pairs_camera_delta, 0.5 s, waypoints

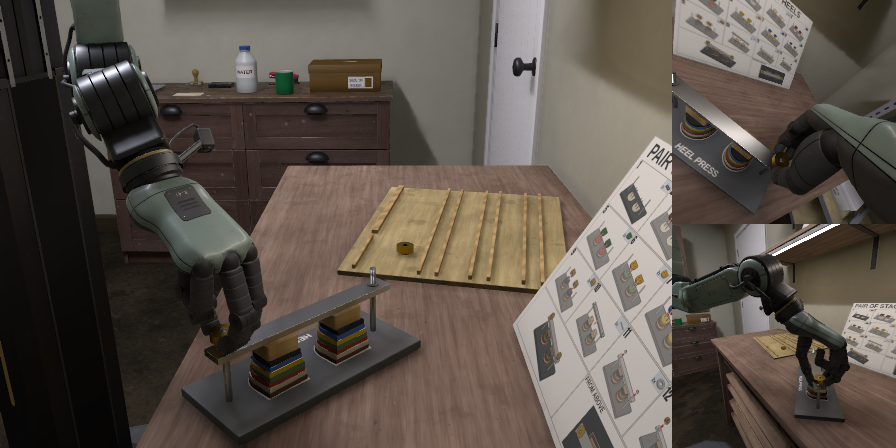R -121 110 698, 3 94 35, 72 22 -65, 21, tips 20 35 148, 31 74 150, 8 76 150, -13 51 67. Base. Camera 452, -2 -94 -35

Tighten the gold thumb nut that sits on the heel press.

position x=+0 y=-1 z=-1 rotation rx=+0.6 ry=+29.4 rz=+11.3 grip=-15 thumb thumb_x=+0 thumb_y=+10 thumb_z=-2 index index_x=-1 index_y=-4 index_z=-1 middle middle_x=-1 middle_y=-7 middle_z=-3 ring ring_x=+0 ring_y=+0 ring_z=+0 | base forward=+0 left=+0 turn_left=+0.0
